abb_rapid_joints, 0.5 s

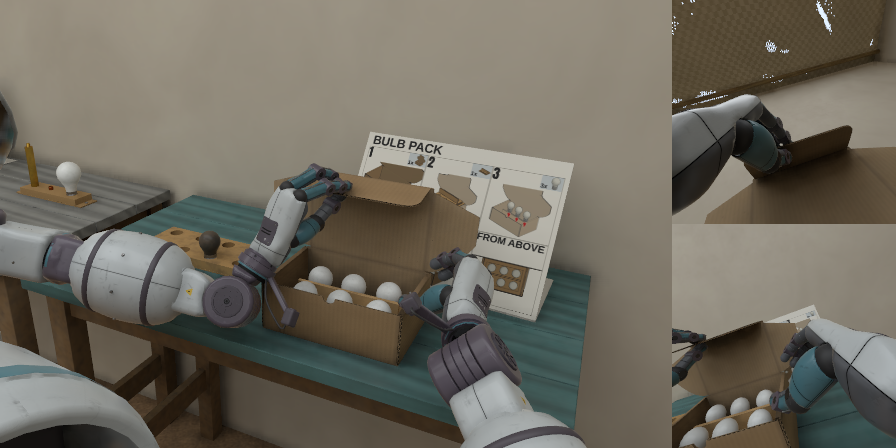R joints 65 53 -30 119 19 -28 93, 810 -176 128, 52 75 -41, 83 -32 46, 60, tips 22 17 153, 30 98 155, 6 98 154. L joints 110 39 -93 107 -74 -72 122, 839 3 238, 94 -28 19, 20 1 -98, 0, tips 22 -49 153, 34 -68 155, 9 -68 154. Torso joints 274. Base. Camera 23 -446 561, 81 45 -38, 49 -87 3
T_ROB_R: MoveAbsJ [64.8,53.0,-30.0,118.9,18.7,-28.5,93.5], vmax, fine, tool0;
T_ROB_R: g_MoveTo 60.1;
T_ROB_R: Set_thumb [21.5,17.4,153.3];
T_ROB_R: Set_index [29.8,97.9,154.6];
T_ROB_R: Set_middle [5.8,97.8,154.2];
T_ROB_L: MoveAbsJ [109.6,38.8,-93.1,106.9,-74.1,-71.6,122.0], vmax, fine, tool0;
T_ROB_L: g_MoveTo 0.0;
T_ROB_L: Set_thumb [21.6,-49.1,152.9];
T_ROB_L: Set_index [33.6,-67.7,155.0];
T_ROB_L: Set_middle [8.9,-67.6,154.0];
Set_torso [273.6];
Set_base [0.0,0.0,0.0];

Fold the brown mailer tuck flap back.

T_ROB_R: MoveAbsJ [64.8,52.9,-30.0,118.8,18.5,-28.3,93.3], vmax, fine, tool0;
T_ROB_R: g_MoveTo 62.3;
T_ROB_R: Set_thumb [17.9,14.5,153.2];
T_ROB_R: Set_index [29.8,98.0,154.6];
T_ROB_R: Set_middle [5.8,97.6,154.1];
T_ROB_L: MoveAbsJ [110.8,39.6,-93.4,109.1,-70.0,-70.8,120.4], vmax, fine, tool0;
T_ROB_L: g_MoveTo 0.4;
T_ROB_L: Set_thumb [21.6,-47.9,152.9];
T_ROB_L: Set_index [33.8,-68.8,155.1];
T_ROB_L: Set_middle [9.0,-68.6,153.9];
Set_torso [272.8];
